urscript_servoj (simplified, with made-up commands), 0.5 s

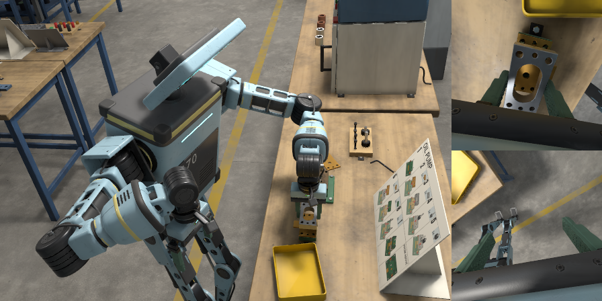R joints 119 74 -83 121 -72 108 -130, 340 -360 321, -1 0 -100, 0 -100 0, 110. L joints 83 27 -84 99 74 -90 0, 443 100 74, -1 0 -100, -94 -34 1, 56. Torso joints 502. Base. Camera 910 -942 1196, -48 65 -59, 85 52 -11
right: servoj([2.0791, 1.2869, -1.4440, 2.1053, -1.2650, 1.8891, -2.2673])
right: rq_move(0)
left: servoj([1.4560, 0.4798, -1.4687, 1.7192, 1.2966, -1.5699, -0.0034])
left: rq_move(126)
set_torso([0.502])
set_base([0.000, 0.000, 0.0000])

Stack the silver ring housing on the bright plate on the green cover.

right: servoj([2.0770, 1.2870, -1.4454, 2.1038, -1.2660, 1.8873, -2.2692])
left: servoj([1.4234, 0.4458, -1.4931, 1.6675, 1.2591, -1.5262, -0.0122])
left: rq_move(149)
set_base([0.000, 0.000, 0.0001])
